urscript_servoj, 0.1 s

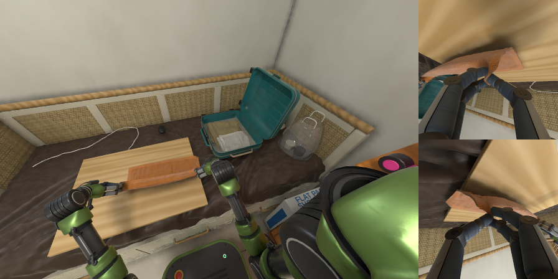R joints -12 -8 133 -13 -77 -105, 504 -95 144, 43 53 -74, -67 73 13, 0, tips 0 -1 142, 12 12 144, -12 5 148. L joints 24 2 124 13 -79 -135, 540 300 145, 41 -51 -76, 67 73 -13, 0, tips 0 5 145, 12 -8 146, -12 -6 148. Torso joints 308. Base. Head -18 46. Camera 109 -24 793, 66 -21 -72, -31 -95 0
servoj([-0.2109, -0.1405, 2.3260, -0.2308, -1.3473, -1.8313]) # right
rq_move(255) # right
set_thumb([0.000, -0.001, 0.142]) # right
set_index([0.012, 0.012, 0.144]) # right
set_middle([-0.012, 0.005, 0.148]) # right
servoj([0.4150, 0.0322, 2.1619, 0.2302, -1.3782, -2.3623]) # left
rq_move(255) # left
set_thumb([0.000, 0.005, 0.145]) # left
set_index([0.012, -0.008, 0.146]) # left
set_middle([-0.012, -0.006, 0.148]) # left
set_torso([0.308])
set_base([0.000, 0.000, 0.0000])
set_head([-0.3131, 0.8031])

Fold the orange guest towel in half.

servoj([-0.2144, -0.1184, 2.3159, -0.2444, -1.3656, -1.8300]) # right
set_thumb([0.000, 0.019, 0.128]) # right
set_index([0.012, -0.004, 0.137]) # right
set_middle([-0.012, -0.021, 0.133]) # right
servoj([0.4040, 0.0479, 2.1518, 0.2110, -1.3883, -2.3469]) # left
set_thumb([0.000, -0.021, 0.128]) # left
set_index([0.012, 0.015, 0.134]) # left
set_middle([-0.012, 0.021, 0.133]) # left
